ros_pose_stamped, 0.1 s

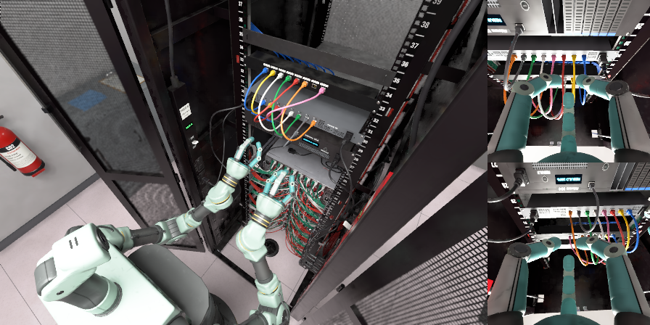R 593 -130 1304, 92 5 39, -24 85 46, 26, tips 0 -21 146, 18 11 146, -18 11 146. L 654 50 1303, 87 0 50, 25 87 -44, 25, tips 0 21 147, 18 -10 147, -18 -10 147. Base. Camera 126 -322 1965, 50 40 -77, 60 -80 -2
right_pose: {position: {x: 0.5925, y: -0.1299, z: 1.3041}, orientation: {x: 0.130, y: 0.537, z: 0.237, w: 0.799}}
right_gripper: {position: 0.0261}
right_thumb: {thumb_x: 0.0000, thumb_y: -0.0214, thumb_z: 0.1462}
right_index: {index_x: 0.0179, index_y: 0.0106, index_z: 0.1464}
right_middle: {middle_x: -0.0182, middle_y: 0.0106, middle_z: 0.1464}
left_pose: {position: {x: 0.6543, y: 0.0497, z: 1.3031}, orientation: {x: -0.130, y: 0.484, z: -0.224, w: 0.836}}
left_gripper: {position: 0.0251}
left_thumb: {thumb_x: 0.0000, thumb_y: 0.0210, thumb_z: 0.1466}
left_index: {index_x: 0.0175, index_y: -0.0102, index_z: 0.1465}
left_middle: {middle_x: -0.0175, middle_y: -0.0102, middle_z: 0.1465}
base: {forward: 0.0000, left: 0.0000, turn_left: 0.000}

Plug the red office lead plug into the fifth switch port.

right_pose: {position: {x: 0.5923, y: -0.1298, z: 1.3043}, orientation: {x: 0.131, y: 0.537, z: 0.237, w: 0.799}}
right_gripper: {position: 0.0260}
right_thumb: {thumb_x: 0.0000, thumb_y: -0.0220, thumb_z: 0.1469}
right_index: {index_x: 0.0184, index_y: 0.0110, index_z: 0.1471}
right_middle: {middle_x: -0.0179, middle_y: 0.0100, middle_z: 0.1471}
left_pose: {position: {x: 0.6760, y: 0.0494, z: 1.3102}, orientation: {x: -0.131, y: 0.474, z: -0.218, w: 0.843}}
left_gripper: {position: 0.0255}
left_thumb: {thumb_x: 0.0000, thumb_y: 0.0212, thumb_z: 0.1467}
left_index: {index_x: 0.0180, index_y: -0.0110, index_z: 0.1472}
left_middle: {middle_x: -0.0180, middle_y: -0.0110, middle_z: 0.1472}
base: {forward: 0.0001, left: -0.0001, turn_left: 0.000}
